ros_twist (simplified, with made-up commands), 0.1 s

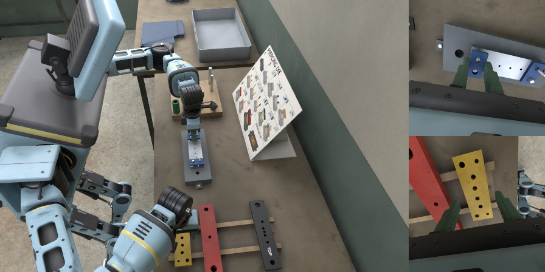R 405 -340 886, 0 0 -100, -100 0 0, 66. L 481 70 893, 1 0 -100, 0 -100 0, 27. Base. Camera 446 -709 1757, 7 66 -75, 99 -11 -1

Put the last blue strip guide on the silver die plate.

right_twist: {linear: {x: 0.000, y: 0.000, z: 0.000}, angular: {x: 0.00, y: 0.00, z: 0.00}}
right_gripper: {position: 0.066}
left_twist: {linear: {x: 0.005, y: 0.002, z: -0.048}, angular: {x: 0.00, y: 0.00, z: 0.00}}
left_gripper: {position: 0.000}
cmd_vel: {linear: {x: 0.000, y: 0.000}, angular: {z: 0.00}}
